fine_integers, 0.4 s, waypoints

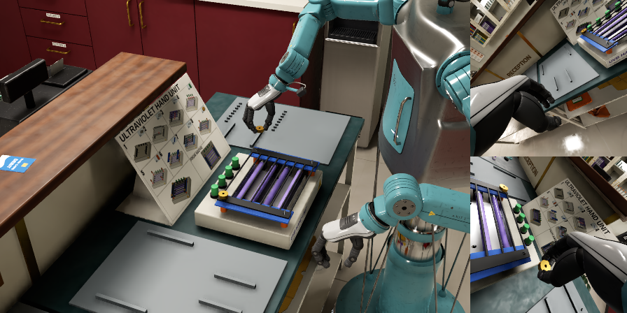R 480 -191 155, 0 0 -100, 98 18 0, 18, tips 15 31 124, 24 65 125, 6 64 125. L 351 443 203, 0 0 -100, -99 17 0, 29, tips 15 -25 124, 23 -69 125, 7 -69 125. Base. Camera 568 1322 1070, 0 -83 -56, -100 2 -2
47983,-19095,15476,-20155,-24089,17,1847,1504,3096,12403,2356,6505,12499,628,6380,12502,35138,44325,20269,-20239,23980,-35,2936,1540,-2482,12432,2348,-6915,12496,664,-6922,12541,0,0,0

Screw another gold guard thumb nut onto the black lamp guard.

46166,-4596,15549,-14957,-27627,41,376,1633,4463,12013,2258,5828,12324,610,5699,12262,35130,44323,20282,-20239,23983,-48,2954,1553,-2451,12438,2349,-6851,12495,662,-6917,12545,11,19,-1
